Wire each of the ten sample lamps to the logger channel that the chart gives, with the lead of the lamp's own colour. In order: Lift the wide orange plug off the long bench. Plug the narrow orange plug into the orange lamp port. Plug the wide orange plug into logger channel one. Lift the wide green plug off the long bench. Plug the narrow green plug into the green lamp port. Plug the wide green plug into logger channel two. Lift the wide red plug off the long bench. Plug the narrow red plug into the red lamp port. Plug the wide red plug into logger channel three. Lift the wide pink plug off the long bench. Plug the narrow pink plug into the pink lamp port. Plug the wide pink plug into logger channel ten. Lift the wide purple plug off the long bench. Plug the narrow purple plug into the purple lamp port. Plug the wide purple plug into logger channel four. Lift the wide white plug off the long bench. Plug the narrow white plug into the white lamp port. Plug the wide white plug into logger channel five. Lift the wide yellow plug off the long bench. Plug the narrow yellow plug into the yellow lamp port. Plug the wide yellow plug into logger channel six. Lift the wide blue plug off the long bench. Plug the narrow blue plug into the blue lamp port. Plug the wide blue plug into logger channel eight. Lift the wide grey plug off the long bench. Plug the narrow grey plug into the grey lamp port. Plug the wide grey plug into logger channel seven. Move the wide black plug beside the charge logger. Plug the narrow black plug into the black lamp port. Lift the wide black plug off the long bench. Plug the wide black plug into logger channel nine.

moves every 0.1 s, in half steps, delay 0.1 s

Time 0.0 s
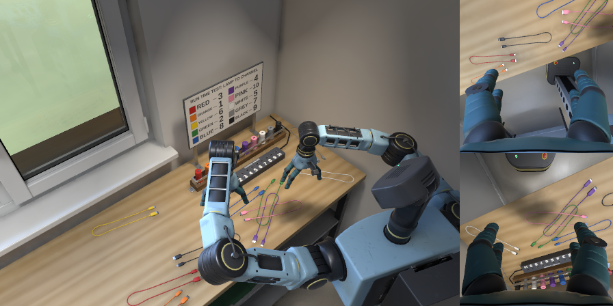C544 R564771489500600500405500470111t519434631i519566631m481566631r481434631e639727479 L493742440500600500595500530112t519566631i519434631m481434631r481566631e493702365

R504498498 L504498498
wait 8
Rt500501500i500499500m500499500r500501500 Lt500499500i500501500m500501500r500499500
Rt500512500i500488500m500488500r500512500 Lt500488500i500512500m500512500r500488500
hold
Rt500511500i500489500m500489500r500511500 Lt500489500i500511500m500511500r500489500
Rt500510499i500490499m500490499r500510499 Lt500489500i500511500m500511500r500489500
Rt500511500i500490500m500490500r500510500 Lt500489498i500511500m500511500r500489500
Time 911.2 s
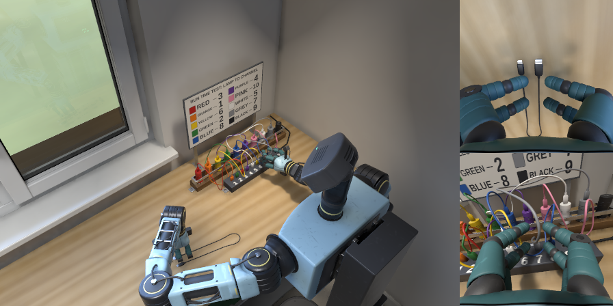C544 R539802552439520577579517559018t519482631i519517631m481519631r481482631e636796467 L451816441500600500462500592020t519518609i519482609m481482609r481518610e450745366

R537480461500500500500m500499500
R540476454
R543476451
R537478456e540482468
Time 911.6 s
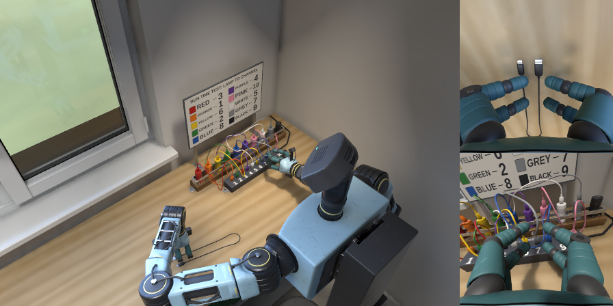C544 R544799547439520576579517559018t519482631i519517631m481518631r481482631e642794462 L451816441500600500462500592020t519518609i519482609m481482609r481518610e450745366

R528484467
R517490481
hold
hold
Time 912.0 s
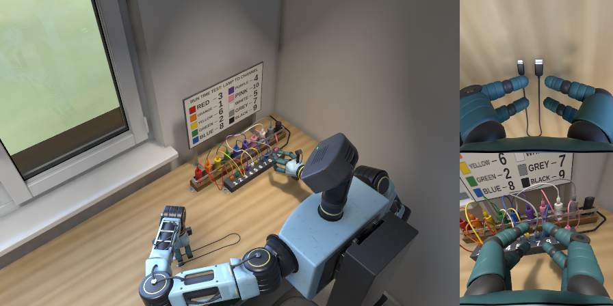C544 R549797541439520576579517559018t519482631i519517631m481518631r481482631e647791458 L451815441500600500462500592020t519518609i519482609m481482609r481518610e450745366

hold
hold
L500508500500498500500
L501518502
L501536506500496500500
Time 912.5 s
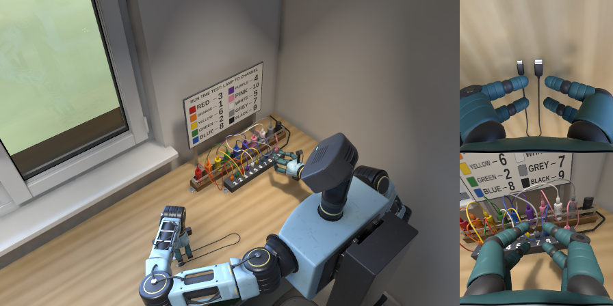C544 R549796540439520577579517559018t519482631i519517631m481518631r481482631e648791457 L451816441500600500462500592020t519518609i519482609m481482609r481518610e450745366

L502546508500496500500
L501550506500496500500
L502544504
L502536499
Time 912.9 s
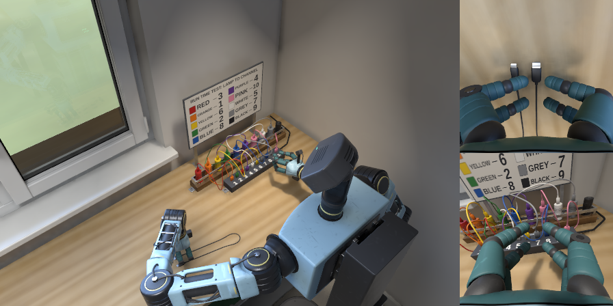C544 R549796540439520577579517559018t519482631i519517631m481518631r481482631e648791457 L451823442500600500460500591020t519518609i519482609m481482609r481518610e450747368

L502530499
L502522499
L502516499
Le498494505
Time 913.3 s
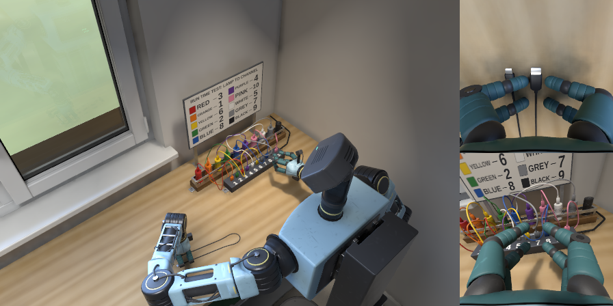C544 R549796540439520577579517559018t519482631i519517631m481518631r481482631e648791457 L451828443500600500459500591020t519518609i519482609m481482609r481518609e451749369

L502508499
Lt500495500i500505500m500505500r500495500
hold
hold
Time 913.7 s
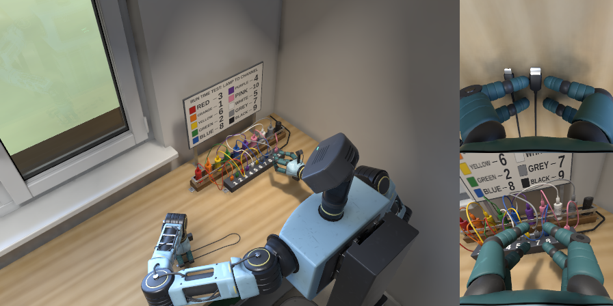C544 R549796540439520577579517559018t519482631i519517631m481518631r481482631e647791457 L451828443500600500459499591016t519516608i519484608m481484608r481516608e450748370

Lt500498501m500504501r500496501
Lt500501501i500499501m500504501r500496501
Lm500504501r500496501
Lm500504501r500496501
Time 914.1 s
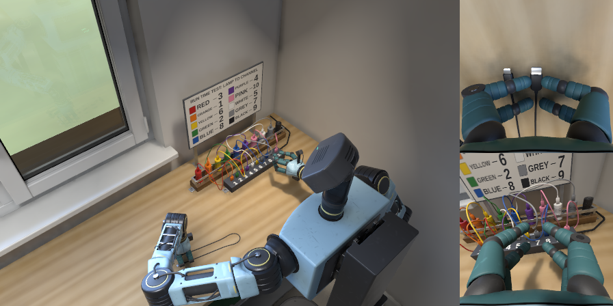C544 R549796540439520577579517559018t519482631i519517631m481518631r481482631e647791457 L451828443499600500459499591012t519514609i519486608m481489608r481511608e450748370

Lm500504501r500496501
Lm500504501r500496501
Lm500504501r500496501
Lm500504501r500495501
Lm500505500r500495500
Lr500495500
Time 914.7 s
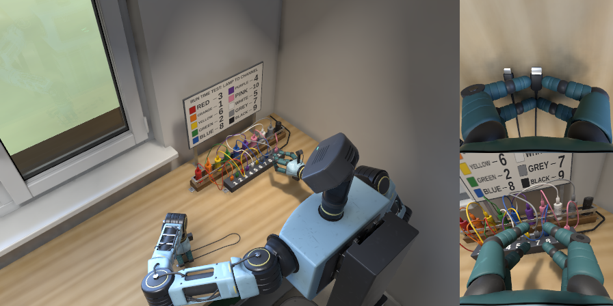C544 R549796540439520577579517559018t519482631i519517631m481518631r481482631e647791457 L451828443500600501459499591013t519514609i519485609m481493609r481507609e450748370

Lt500499499i500502499m500502498r500498498
Lt500497498i500504498m500504497r500496497
hold
L501504497i500504498
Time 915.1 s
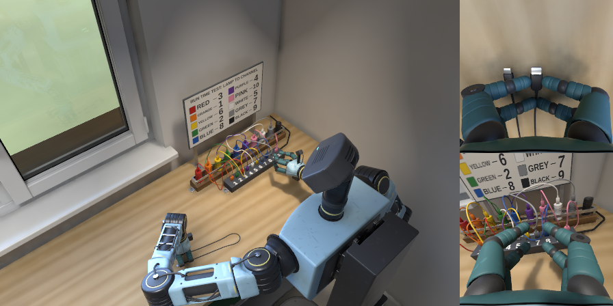C544 R549797540439520577579517559018t519482631i519517631m481518631r481482631e647791457 L451828443500600501459499591012t519514608i519486608m481493609r481506609e450748370

L501496497
L501486497
L501470497
L503462496
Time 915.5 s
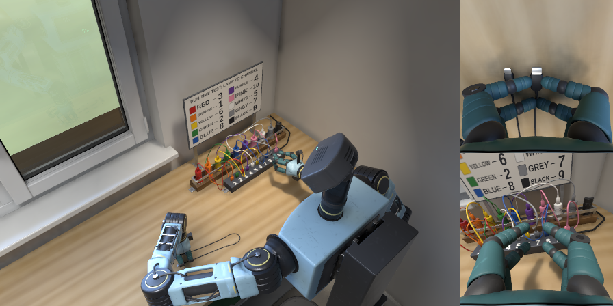C544 R549797540439520577579517559018t519482631i519517631m481518631r481482631e648791457 L451827443500600500459500591010t519513608i519487608m481493609r481506609e450748370

L504462498
L502474499
hold
hold
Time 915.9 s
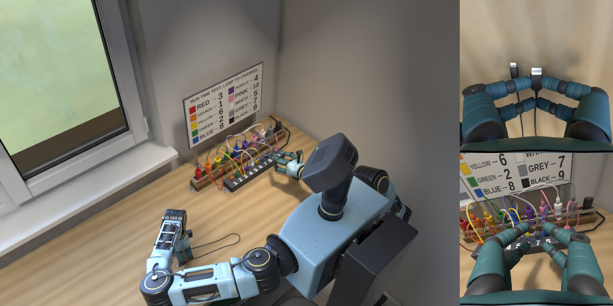C544 R549796540439520577579517559018t519482631i519517631m481518631r481482631e648791457 L451822442500600500459500591010t519513608i519487608m481493609r481506609e450746368

hold
L502498499
hold
L502498499
L502498499500498500500
L502498499500496500500
L503496496500490500500
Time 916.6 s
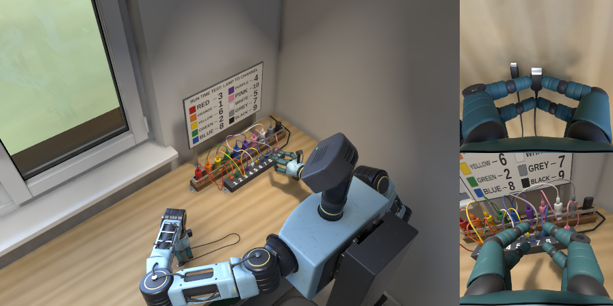C544 R549796540439520577579517559018t519482631i519517631m481518631r481482631e648791457 L451821443500600500459500591010t519513608i519487608m481493609r481506609e450746368

L503494496497484499500
L504492494496474500500
L504490494494464501500
L506488493494452501500
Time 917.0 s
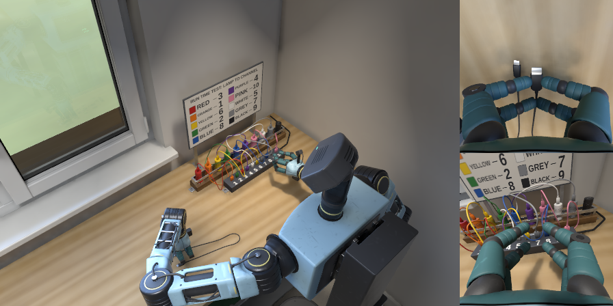C544 R549796540439520577579517559018t519482631i519517631m481518631r481482631e648791457 L451821442500600499451501587010t519513608i519487608m481493609r481506609e450746368

L507484492491442500500
L511482490491430500500
L513482490489420501500
L515480490487408500500
